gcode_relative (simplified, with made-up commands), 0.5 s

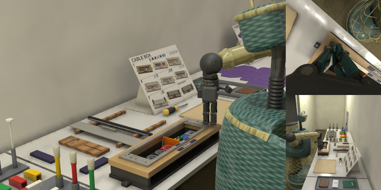R 469 -177 95, -1 -1 -100, -60 80 0, 7. Base. Camera -621 964 698, 77 -57 -30, -60 -80 -2

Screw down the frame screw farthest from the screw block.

G91 G1 X-0.2 Y10.1 Z-0.1 A-0.3 B-0.5 C-57.1 S0.3
